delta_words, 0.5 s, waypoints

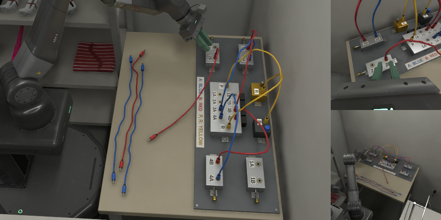R 154 1058 1029, 61 75 -25, -37 -2 -93, 20. Base. Camera 1948, 0 82 57, 100 0 0

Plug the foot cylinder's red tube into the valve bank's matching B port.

R left 58 up 26 near 22 tipaway 5 ccw 11 tipleft 16 B500500500
